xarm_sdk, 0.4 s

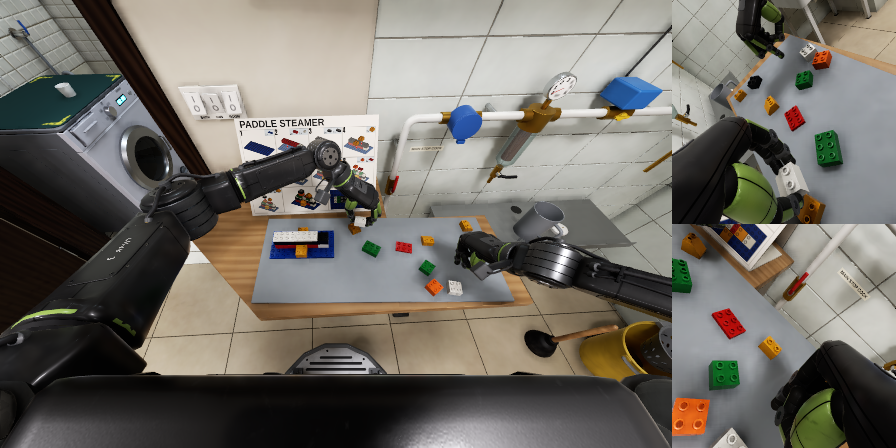R 363 -328 70, 1 0 -100, 98 18 1, 0, tips 22 45 81, 18 48 125, 6 44 74, -10 40 66, -22 39 60. L 483 -72 97, 1 1 -100, 18 98 1, 25, tips 15 -27 124, 24 -68 125, 7 -67 125, -10 -43 56, -22 -42 51. Base. Head 0 54. Camera 96 -2 608, 59 0 -81, 0 -100 0
right.set_servo_cartesian([363.2, -327.6, 69.6, 179.4, 0.0, 100.3])
right.set_gripper_position(0)
right.move_thumb(21.6, 44.5, 80.7)
right.move_index(17.6, 48.2, 124.7)
right.move_middle(6.0, 43.7, 74.3)
right.move_ring(-10.1, 40.0, 66.4)
right.move_little(-22.4, 38.5, 59.9)
left.set_servo_cartesian([483.0, -71.8, 96.6, 179.4, 0.5, 169.4])
left.set_gripper_position(225)
left.move_thumb(15.0, -27.1, 124.3)
left.move_index(23.6, -67.5, 125.2)
left.move_middle(6.8, -67.5, 125.3)
left.move_ring(-10.1, -42.5, 55.6)
left.move_little(-22.0, -41.6, 51.1)
base.move(0.0, 0.0, 0.0)
head.move(0.0, 53.9)

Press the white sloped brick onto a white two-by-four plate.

right.set_servo_cartesian([363.1, -327.7, 69.6, 179.4, 0.0, 100.3])
right.move_thumb(21.9, 45.1, 81.4)
right.move_index(17.5, 48.3, 124.9)
right.move_middle(5.8, 43.4, 74.6)
right.move_ring(-10.1, 39.5, 67.1)
right.move_little(-22.6, 38.3, 60.6)
left.set_servo_cartesian([471.9, -37.7, 99.9, 179.1, 0.1, 138.9])
left.set_gripper_position(96)
left.move_thumb(18.3, -60.2, 111.2)
left.move_index(22.0, -50.3, 120.2)
left.move_middle(5.3, -50.0, 118.2)
left.move_ring(-10.3, -42.8, 55.3)
left.move_little(-21.5, -41.6, 51.1)
